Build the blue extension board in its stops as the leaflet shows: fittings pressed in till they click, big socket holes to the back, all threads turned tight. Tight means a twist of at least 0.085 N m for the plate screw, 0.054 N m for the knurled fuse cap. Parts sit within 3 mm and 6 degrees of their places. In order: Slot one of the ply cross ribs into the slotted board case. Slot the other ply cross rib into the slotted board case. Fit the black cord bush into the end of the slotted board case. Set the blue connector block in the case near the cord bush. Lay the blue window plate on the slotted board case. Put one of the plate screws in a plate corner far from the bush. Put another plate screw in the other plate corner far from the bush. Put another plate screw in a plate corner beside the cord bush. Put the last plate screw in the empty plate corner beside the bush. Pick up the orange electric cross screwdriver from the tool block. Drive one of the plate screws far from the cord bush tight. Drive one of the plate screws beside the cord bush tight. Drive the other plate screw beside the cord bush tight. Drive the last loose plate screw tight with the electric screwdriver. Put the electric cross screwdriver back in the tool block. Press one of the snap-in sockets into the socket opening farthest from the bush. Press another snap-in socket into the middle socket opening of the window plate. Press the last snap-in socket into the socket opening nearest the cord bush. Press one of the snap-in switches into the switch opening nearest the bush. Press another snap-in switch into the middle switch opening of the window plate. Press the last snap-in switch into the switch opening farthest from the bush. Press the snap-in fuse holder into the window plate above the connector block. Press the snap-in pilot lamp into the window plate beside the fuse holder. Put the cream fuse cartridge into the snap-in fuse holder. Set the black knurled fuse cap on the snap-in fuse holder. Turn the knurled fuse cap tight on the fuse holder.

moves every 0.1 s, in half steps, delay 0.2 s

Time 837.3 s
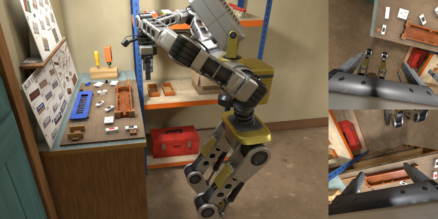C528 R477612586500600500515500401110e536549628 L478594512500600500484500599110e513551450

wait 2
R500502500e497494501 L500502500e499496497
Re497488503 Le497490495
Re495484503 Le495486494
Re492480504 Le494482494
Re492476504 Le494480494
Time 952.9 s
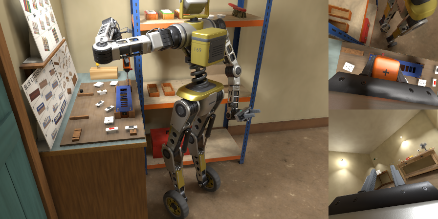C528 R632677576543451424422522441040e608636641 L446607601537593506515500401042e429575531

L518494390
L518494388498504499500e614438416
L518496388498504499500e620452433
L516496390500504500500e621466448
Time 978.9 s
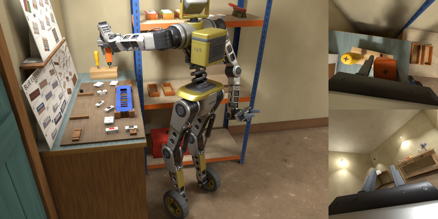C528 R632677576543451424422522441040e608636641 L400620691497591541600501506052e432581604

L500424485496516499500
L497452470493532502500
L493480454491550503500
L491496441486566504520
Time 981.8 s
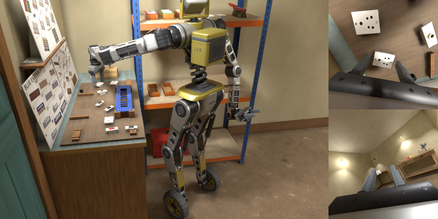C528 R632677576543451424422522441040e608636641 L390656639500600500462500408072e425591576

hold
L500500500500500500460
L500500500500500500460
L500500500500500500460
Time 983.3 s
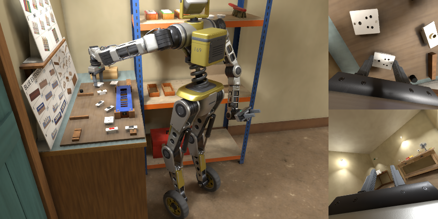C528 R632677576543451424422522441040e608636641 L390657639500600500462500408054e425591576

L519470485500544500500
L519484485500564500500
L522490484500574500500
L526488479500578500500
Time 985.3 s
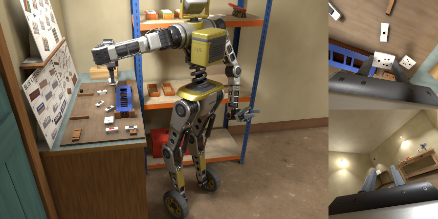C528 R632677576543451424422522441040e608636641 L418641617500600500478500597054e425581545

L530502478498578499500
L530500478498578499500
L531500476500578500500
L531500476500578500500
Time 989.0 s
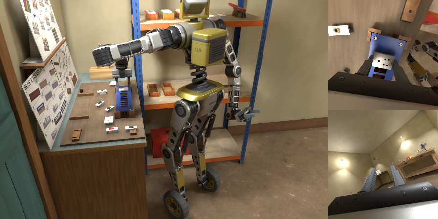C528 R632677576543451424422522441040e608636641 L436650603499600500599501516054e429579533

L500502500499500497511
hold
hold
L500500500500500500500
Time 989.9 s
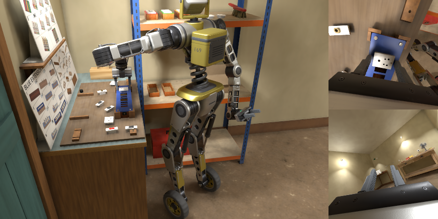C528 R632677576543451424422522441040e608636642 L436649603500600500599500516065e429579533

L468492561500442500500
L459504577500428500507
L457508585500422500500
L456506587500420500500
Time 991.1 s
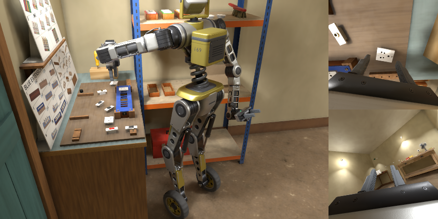C528 R632677576543451424422522441040e608636641 L414649644501600499511500599072e423588572

hold
hold
L500514500
L498528499
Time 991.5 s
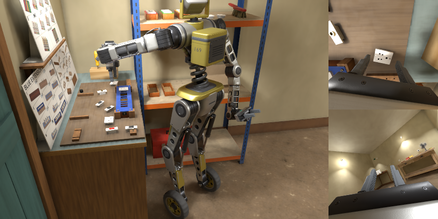C528 R632677576543451424422522441040e608636641 L414650644501600500508500600072e424589573

L499530497
L500522500
L502514501
hold
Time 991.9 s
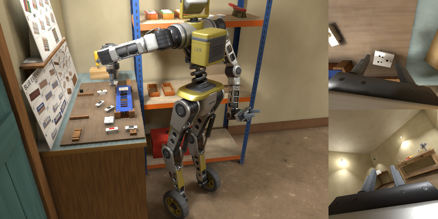C528 R632677576543451424422522441040e608636641 L414655644501600500509500600072e424590573

L500502500
L500500500499500502460
L500500500499500502460
L500500500500500500460
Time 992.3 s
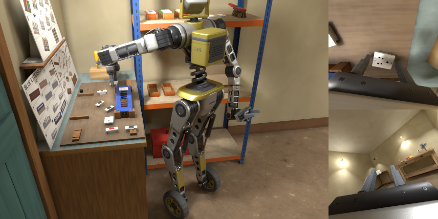C528 R632677576543451424422522441040e608636641 L414656644500600500508500600072e424591573

L500500500500500500490
L500500500500500500490
L500500500500500500490
hold
hold
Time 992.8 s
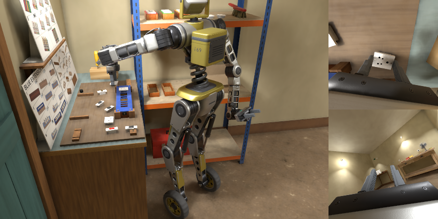C528 R632677576543451424422522441040e608636641 L414657644500600500508500600054e424591573

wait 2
L500484500
L501466498
L502456486500490500500
L502456473500478500500
L502468467500456500500
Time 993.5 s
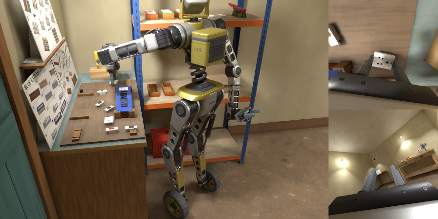C528 R632677576543451424422522441040e608636641 L414653644500600500508500600054e424590573

L506482462499438497500
L507486456501430498500
L505484449500428500500
L506484447500428500500
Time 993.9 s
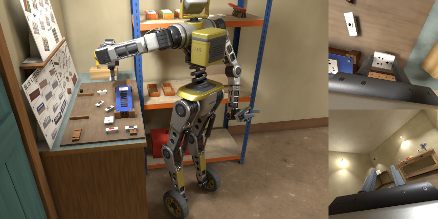C528 R632677576543451424422522441040e608636641 L415646637500600500478500598054e423587566

L506484447498430499500
L506484447498430499500
L505484449500428500500
L508486448500428500500
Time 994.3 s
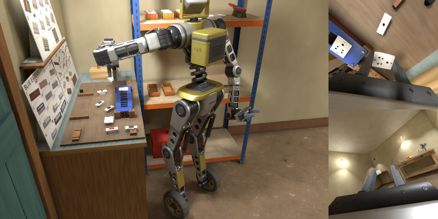C528 R632677576543451424422522441040e608636641 L416643626500600500432500573054e423586554

L508484448500428500500
L507484450500430500500
L505486451500434500500
L504488461501446498500
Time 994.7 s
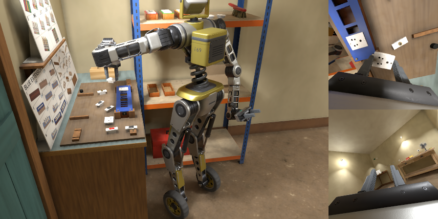C528 R632677576543451424422522441040e608636641 L418639615500600500404500527054e426583543

L504492474501462498500
L502496488498480499500
hold
hold
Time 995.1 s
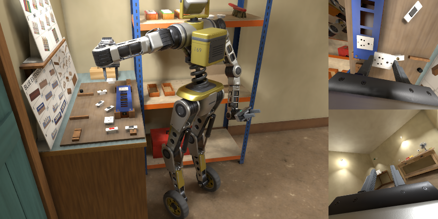C528 R632677576543451424422522441040e608636641 L419637606500600500401500488054e428579535

hold
B499500500
B490500500
B475500501
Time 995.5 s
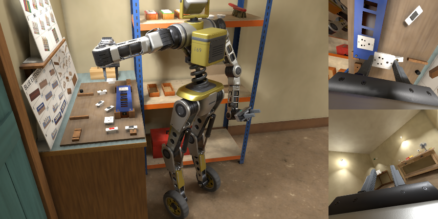C528 R632677576543451424422522441040e608636641 L419636606500600499401500485054e428579535

B460500501
L504496495 B451500501
B450500501
B457500502
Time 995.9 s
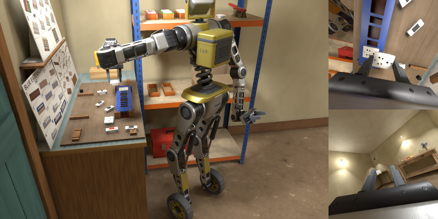C528 R640677567543451424422522441040e614636635 L427636597500600499401500485054e435580528

B471500501
B488500500
hold
hold
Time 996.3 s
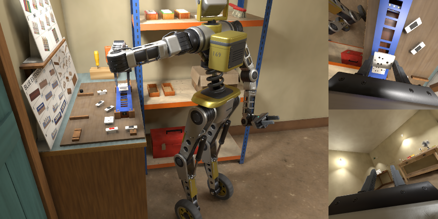C528 R652677556543451424422522441040e627636621 L439636584500600500401500484054e448579514

hold
hold
L500500500
hold
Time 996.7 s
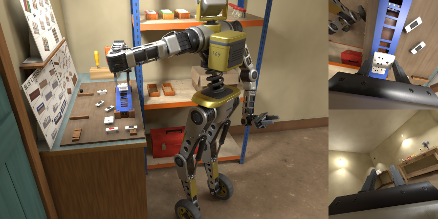C528 R652677556543451424422522441040e627636621 L438636585500600499401500484054e448579514

hold
L502518501
L502534501
L502542501
L502538501
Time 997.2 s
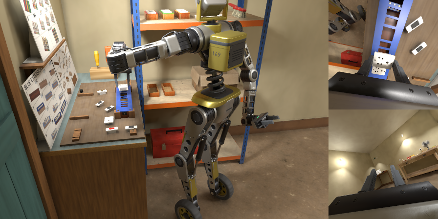C528 R652677556543451424422522441040e627636621 L439639585500600499401500484054e448580514

L502524501
hold
hold
hold
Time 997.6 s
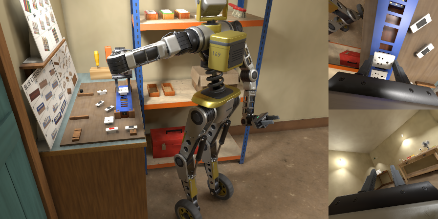C528 R652677556543451424422522441040e627636621 L439645585500600499401500484054e448582514

hold
hold
L497500501
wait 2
L500498500
hold
L500500500
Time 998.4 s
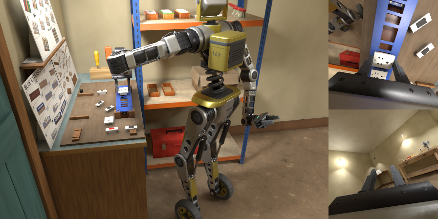C528 R652677556543451424422522441040e627636621 L439645585500600499401500484054e448582515

L500504500502500501500
L501508498
L501510498
L502510501
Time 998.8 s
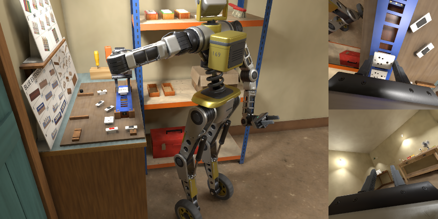C528 R652677556543451424422522441040e627636621 L439646586500600500401500484054e448582514

L502512501
L500510500
hold
hold
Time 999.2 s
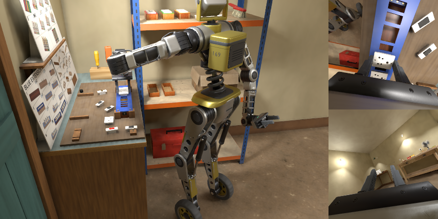C528 R652677556543451424422522441040e627636621 L439648585500600500401500484054e449583514

hold
L500506500
L500514500
L500518500
L500518500
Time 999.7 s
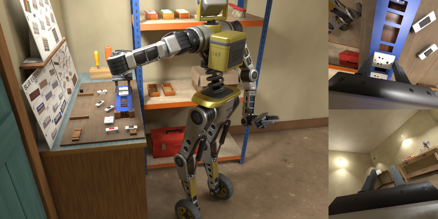C528 R652677556543451424422522441040e627636621 L439649585500600500401500484054e449583514

L500524500
L500530500
hold
hold
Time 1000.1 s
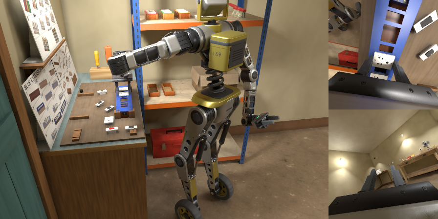C528 R652677556543451424422522441040e627636621 L439650585499600501401499484054e449583515

L500516500
L500504500
L500502500
hold
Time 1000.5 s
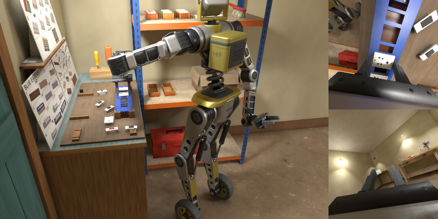C528 R652677556543451424422522441040e627636621 L439650585500600500401500484054e449583515

hold
L500502500501500498511
hold
hold
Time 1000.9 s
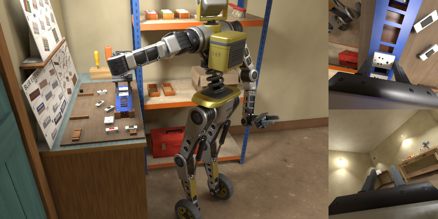C528 R652677556543451424422522441040e627636621 L439650585500600501401500484054e449583515

hold
L500496500
L500490500
L499480491499494502500
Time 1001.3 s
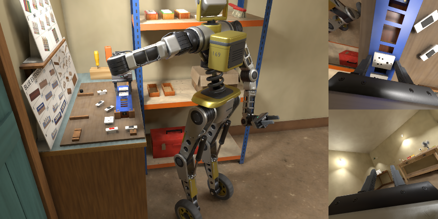C528 R652677556543451424422522441040e627636621 L439650585500600501401501484065e449583514

L497472476500484500500
L491474449500464500500
L486488418500442500500
L484500398500428500507
